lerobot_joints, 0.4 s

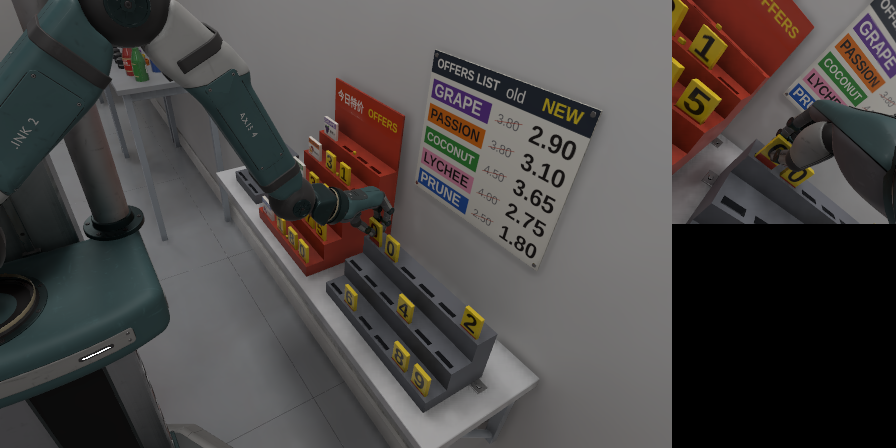R joints -90 40 115 -37 0, 50 621 160, 1 42 -91, 0 91 42, 4, tips 15 36 124, 24 55 126, 6 56 125. Torso joints 665. Base. Camera 603 173 688, -68 43 -60, 52 85 2
{"j1.pos": -89.5, "j2.pos": 39.6, "j3.pos": 115.1, "j4.pos": -36.6, "j5.pos": -0.2, "grip.pos": 4, "thumb_x.pos": 14.6, "thumb_y.pos": 36.0, "thumb_z.pos": 124.4, "index_x.pos": 23.8, "index_y.pos": 55.1, "index_z.pos": 125.8, "middle_x.pos": 6.0, "middle_y.pos": 55.5, "middle_z.pos": 125.2, "t1.pos": 664.8, "forward.pos": 0.0, "left.pos": 0.0, "turn_left.pos": 0.0}

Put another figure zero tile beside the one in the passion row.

{"j1.pos": -89.9, "j2.pos": 34.3, "j3.pos": 121.6, "j4.pos": -39.1, "j5.pos": 1.9, "grip.pos": 0, "thumb_x.pos": 15.9, "thumb_y.pos": 47.8, "thumb_z.pos": 121.1, "index_x.pos": 22.5, "index_y.pos": 49.4, "index_z.pos": 123.9, "middle_x.pos": 5.7, "middle_y.pos": 50.6, "middle_z.pos": 123.0, "t1.pos": 664.8, "forward.pos": 0.0, "left.pos": 0.0, "turn_left.pos": 0.0}
